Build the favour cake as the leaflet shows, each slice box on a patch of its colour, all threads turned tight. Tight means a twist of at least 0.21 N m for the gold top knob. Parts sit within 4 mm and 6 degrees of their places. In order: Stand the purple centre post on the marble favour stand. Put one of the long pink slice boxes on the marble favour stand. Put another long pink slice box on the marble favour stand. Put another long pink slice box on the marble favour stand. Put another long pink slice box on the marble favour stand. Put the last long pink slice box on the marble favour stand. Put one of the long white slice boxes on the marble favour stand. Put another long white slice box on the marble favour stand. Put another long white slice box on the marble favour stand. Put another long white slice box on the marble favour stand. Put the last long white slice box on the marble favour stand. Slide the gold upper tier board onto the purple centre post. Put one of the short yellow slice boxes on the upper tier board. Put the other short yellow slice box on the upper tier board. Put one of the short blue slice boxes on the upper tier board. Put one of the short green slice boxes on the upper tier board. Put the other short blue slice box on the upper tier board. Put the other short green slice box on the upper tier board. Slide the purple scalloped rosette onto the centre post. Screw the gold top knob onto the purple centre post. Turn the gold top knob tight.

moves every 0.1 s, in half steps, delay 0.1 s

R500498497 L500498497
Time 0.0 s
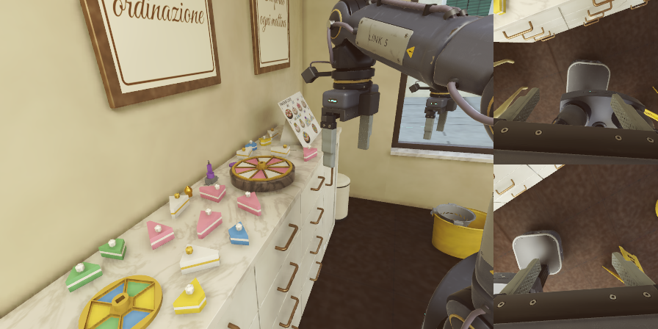C522 R661574475500600500577500564110e686509401 L550547374500600500577500564110e564508300

R500494497 L500494497
R501480499e500482500 L501482499e500482500
R501462499e500464500 L501464499e500464500
R500448497e500454500 L503450497e500454500
R500446497e500456500 L501446496e499456501
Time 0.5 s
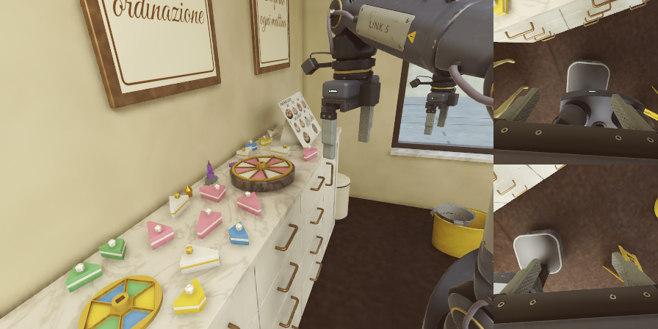C522 R661569475500600500577500564110e686506401 L550541374500600500577500564110e564505300

R501450499e500456500 L500448497e499456501
R501454499e500456500 L500454497e500456500
R500458497e500456500 L501458499e501456499
R501470496e500458500 L501470496e501458496
R501484496e500474500 Le501474496
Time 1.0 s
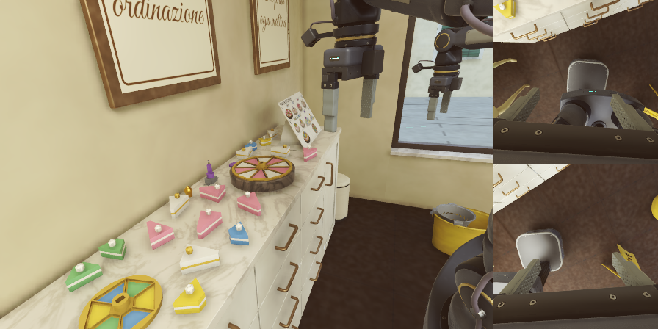C522 R661557475500600500577500564110e686494401 L550529374500600500577500564110e564493300

hold
L501500499
hold
hold
hold
L500498497 B505497503
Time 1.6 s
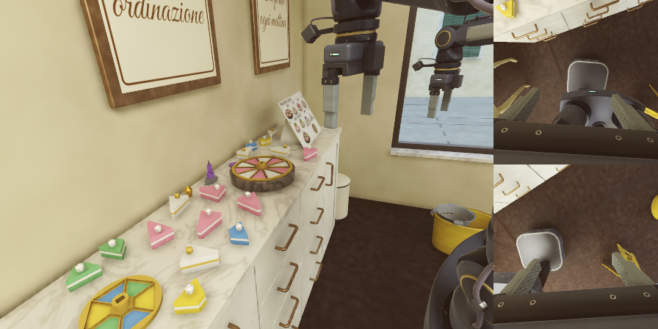C522 R661556475500600500577500564110e686491401 L550529374500600500577500564110e564490300

B512491508
B521485515
B529480520
B537475525
B544471529
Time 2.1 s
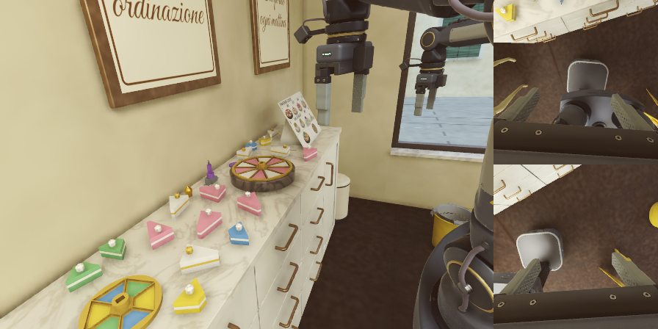C522 R654556487500600500574500567110e683491412 L547528381500600500574500567110e565490306

B549468533
B554464536
B557462539
R500500500 B560461541
B560461540
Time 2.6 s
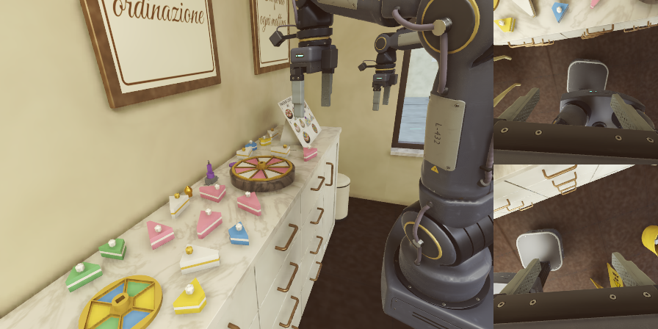C522 R630556521500600500565500576110e669491448 L538528402500600500565500576110e565490329

B559461539
B558461539
B554464537
B551467534
B544471530
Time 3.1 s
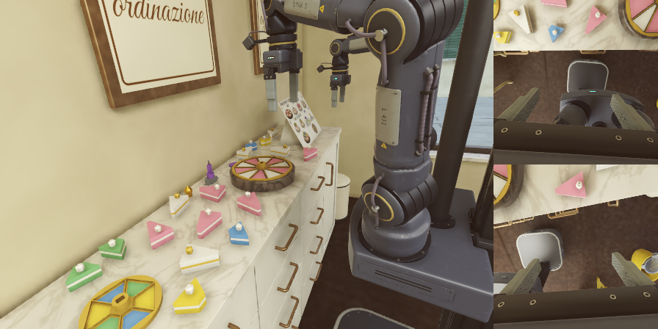C522 R599556554500600500554500584110e647491488 L524528424500600500554500584110e561490355

B538475526
B531479522
B522485515
B514490509
hold
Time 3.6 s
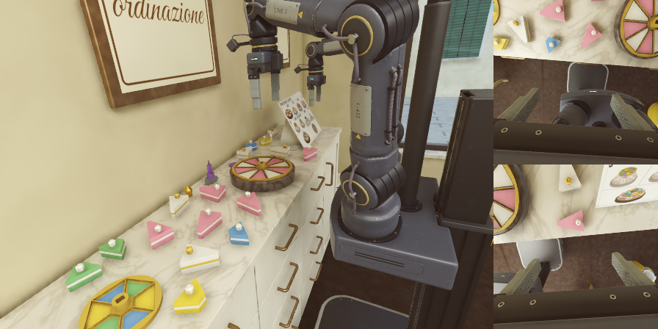C522 R580556570500600500547500588110e632491510 L515528434500600500547500588110e557490370

hold
hold
hold
hold
hold
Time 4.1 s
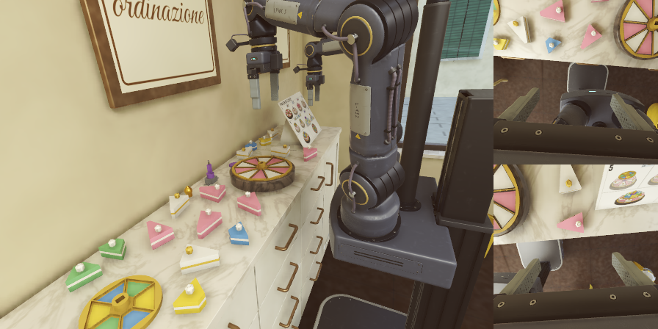C522 R579556570500600500547500588110e630491512 L515528434500600500547500588110e557490371

hold
R498498496500500500460 L500502496500500500460
R484504492501500502460 L487512495500498500460
R463510483502500504460 L467528492500494500460
R431520470502500506500 L441550488500488500500
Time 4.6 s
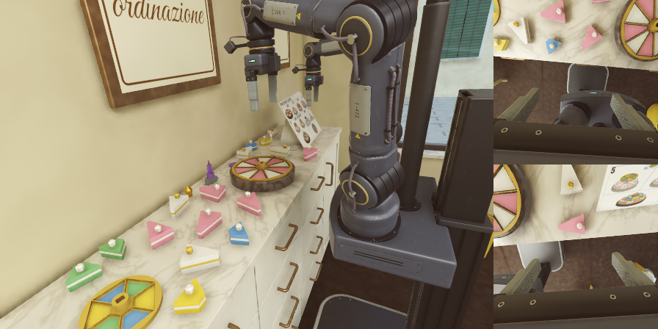C522 R577557570499600500547500588110e630491512 L513530434500600500546500589110e556490372

R405528459505500507500 L418572484500484500460
R386534454506500508460 L404584481501482502460
R381534452504500509460 L397588482501482502466
R383534453504500509500 L399586481501482502500
R380534450504500509500 L397588480501482502500
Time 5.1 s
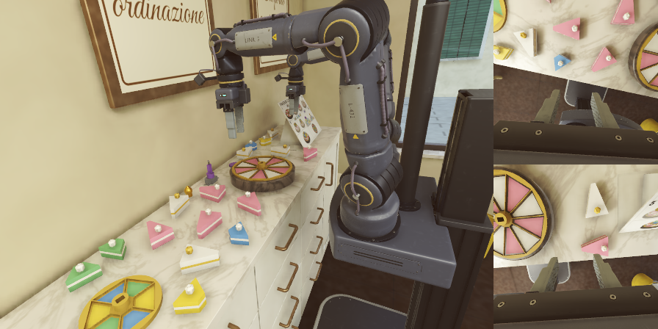C522 R550565559494600503547500588046e623493518 L490550430500600500533500595042e550490378

R383534453506500508500 L399586481501482502500
R381536452506500510500 L397588480501482502500
R381536452505500511500 L397588480501482502500
R383534451505498511500 L397586482501482502500
R381534452505498511500 L397586482501480502500
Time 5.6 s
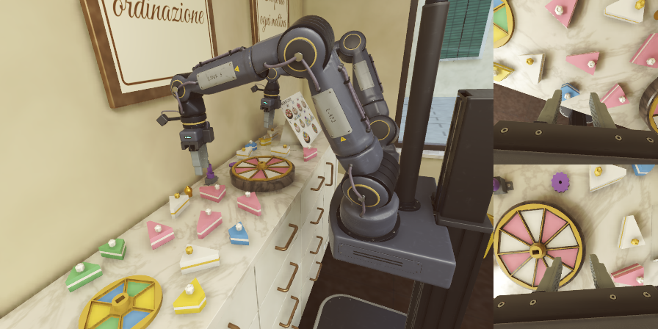C522 R519574547486599507547500588042e604498525 L463573426500600500517500599042e533495389

R381534452504500509500 L397588482501480502500
R384534455504500509500 L400586483501482502500
R381534452506500510500 L400586483499482503500
R381534454506500510500 L410574487501484502500
R381534454506500510500 L426562489501486502500
